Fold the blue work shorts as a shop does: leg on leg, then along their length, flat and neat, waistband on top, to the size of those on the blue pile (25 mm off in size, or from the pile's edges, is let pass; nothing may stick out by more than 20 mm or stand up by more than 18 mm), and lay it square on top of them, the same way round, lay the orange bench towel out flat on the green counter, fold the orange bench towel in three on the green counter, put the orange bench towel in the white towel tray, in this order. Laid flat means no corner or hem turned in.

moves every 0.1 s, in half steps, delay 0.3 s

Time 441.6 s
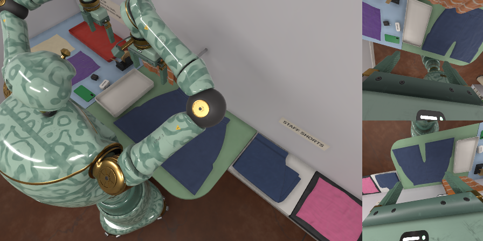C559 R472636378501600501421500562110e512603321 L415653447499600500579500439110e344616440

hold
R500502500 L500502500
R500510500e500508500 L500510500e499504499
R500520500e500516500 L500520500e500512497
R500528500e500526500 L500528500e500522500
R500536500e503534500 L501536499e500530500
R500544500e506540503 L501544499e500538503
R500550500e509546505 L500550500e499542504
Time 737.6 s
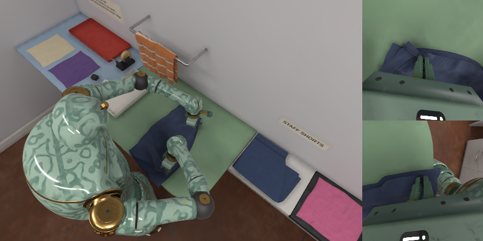C559 R479769335478593470450463422007e516700286 L516772401509600497462501407003e444705433

R478454512499502499500 L483466506497506492500
R477454514 L482468508498506493500
R475454515501502499500e497474521 L478468510498506493500
R473456518 L478468510498506493500
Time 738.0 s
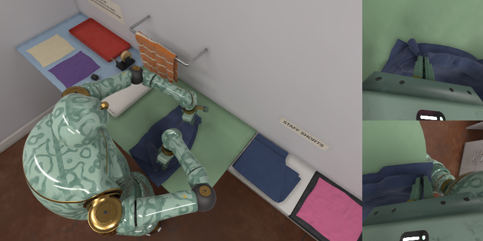C559 R475758338481593468450463422007e516692291 L512765403515599494460501408003e438702440

R470458518501502499500 L478470510498506493500
R470458518501502499500 L476474511498504493500
R470460518501502499500 L476476511498504493500
R468460520500502500500 L475476510498506496500
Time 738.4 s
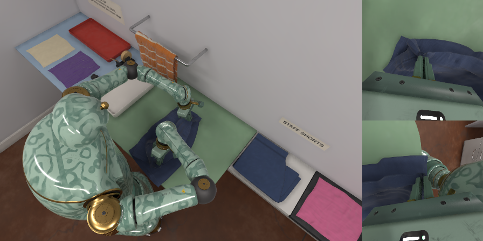C559 R470748342481593469448464422007e515685296 L508758405521598492456502410003e432700445

R466460523499502501500 L475478510498506496500
R462458524499502504500 L475480510498504496500
R456456528497502506500 L472482510498502496500
R453458528496502507500 L471484508498502496500
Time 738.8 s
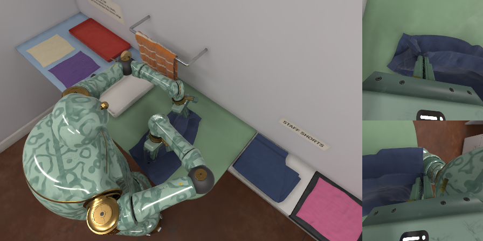C559 R463740346481594470447465423007e512678303 L503753407525596490452503412003e425698450

R455462526498502509500 L471486508497504497500
R463470517498502509500 L476488505
R473480508497502506500 L480492501499502499500
R485500492499500504500 L484500494500500500500
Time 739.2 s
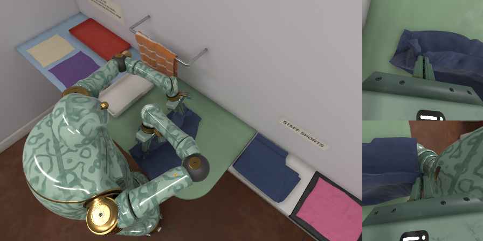C559 R453731352477592468447461424007e508672311 L497749410528595488451504413003e417697454

R495518476500500503500 L485510487503498503500
R504534463 L486518482503496506500
R511544458 L486522482503496506500
R514546461 L491522486502496504500
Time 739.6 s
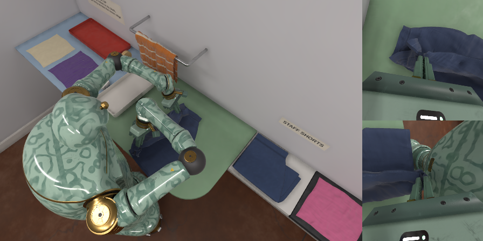C559 R448729353473591467449458425007e508673312 L493749410528595487450503413003e415697455

R517542469501498499500e516538471 L495518490
R520542475 L500516492501498501500
R519542476501498496500 L502516491503498503500
R522542476503498494500 L505516491502498504500
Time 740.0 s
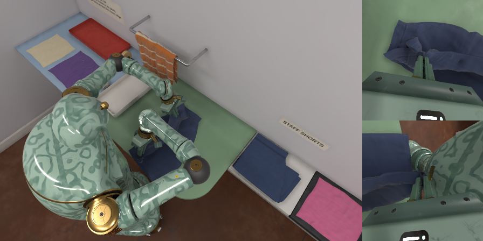C559 R451738345473591468449458425007e512681305 L491754406525596490453503412003e416698454

R522544476503496494500 L507516490
R523544478 L509516490501498501500
R522544479501498496500 L509516490501498501500
R522544479501498496500 L511516488501498501500
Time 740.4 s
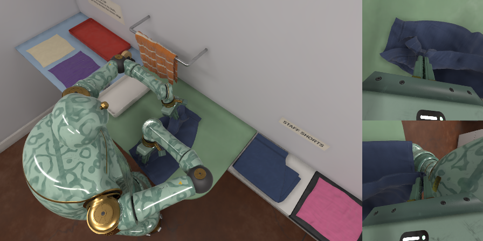C559 R456748340476592469449461424007e514687300 L491757404523597491454503411003e419700452

R522544479504498496500 L512514490501498501500
R523544480504498496500 L514514488501498501500
R525542482504498496500 L515514489502496504500
R523540486e501534469 L517514491
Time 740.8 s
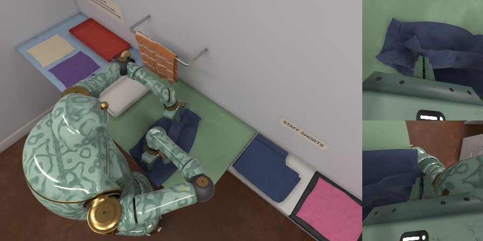C559 R461758335479593470449463422007e515694293 L494761402522597492455503411003e423702450

R521536489504500498500 L517510494502498504500
R517528494504500498500 L513508495502498504500
R513518495504500498500 L511504497500498503500
R507510498 L507502498
